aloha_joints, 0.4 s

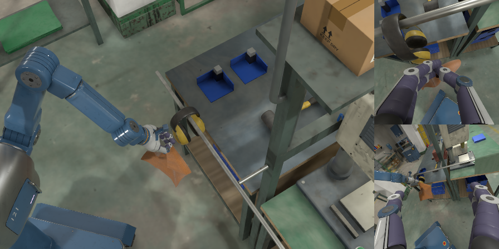R joints 172 25 91 41 -62 24, 577 -180 554, 39 81 -43, 76 -55 -35, 126, tips 0 -75 146, 12 74 147, -12 74 147. L joints 161 13 120 104 32 -6, 551 356 269, 40 37 -84, 49 -86 -15, 0, tips 0 3 145, 12 1 146, -12 -5 147. Torso joints 744. Camera 878 -298 1635, -18 47 -87, 97 25 -7
[2.803, 0.233, 2.098, 1.820, 0.556, -0.096, 0.00, 0.000, 0.003, 0.145, 0.012, 0.001, 0.146, -0.012, -0.005, 0.147, 2.998, 0.437, 1.596, 0.721, -1.084, 0.418, 1.00, 0.000, -0.075, 0.146, 0.012, 0.074, 0.147, -0.012, 0.074, 0.147, 0.744]

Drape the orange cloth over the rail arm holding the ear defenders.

[2.865, 0.043, 1.891, 2.355, 0.595, -0.522, 0.00, 0.000, -0.014, 0.136, 0.012, 0.013, 0.140, -0.012, 0.010, 0.140, 2.997, 0.435, 1.596, 0.723, -1.085, 0.417, 1.00, 0.000, -0.075, 0.146, 0.012, 0.074, 0.147, -0.012, 0.074, 0.147, 0.744]
